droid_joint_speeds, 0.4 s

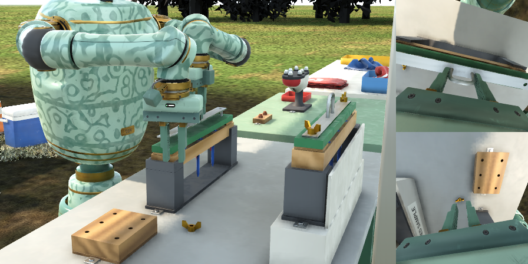R joints 100 42 -89 62 -125 111 -131, 611 -349 187, -1 1 -100, -90 -43 0, 20. L joints 89 5 -74 93 129 -133 -34, 441 -37 200, 0 -1 -100, -20 98 -1, 57. Torso joints 287. Base. Camera 1234 -1134 486, -57 79 -24, 81 58 0

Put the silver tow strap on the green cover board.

[0.00, 0.00, 0.00, -0.01, 0.00, 0.00, 0.00, 0.82, -0.09, 0.00, -0.01, 0.00, -0.11, 0.03, -0.05, 0.57, -0.001, 0.000, 0.000, 0.000]
